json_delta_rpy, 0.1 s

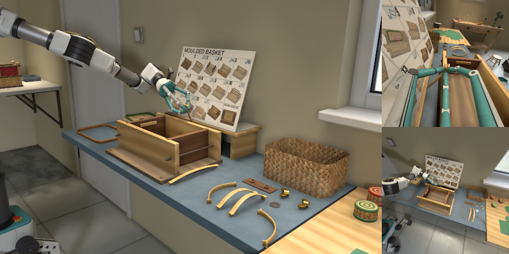R 569 -727 172, -18 -91 -39, -88 32 -34, 0, tips 0 -8 199, 4 4 199, -4 4 199. Base. Camera -357 -1635 483, 69 66 -28, 69 -72 0

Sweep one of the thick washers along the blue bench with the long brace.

{"arm": {"position": {"x": 0.5, "y": -0.3, "z": 3.6}, "rotation": {"roll": 0.3, "pitch": 2.3, "yaw": 0.2}, "grip": 0.03}}
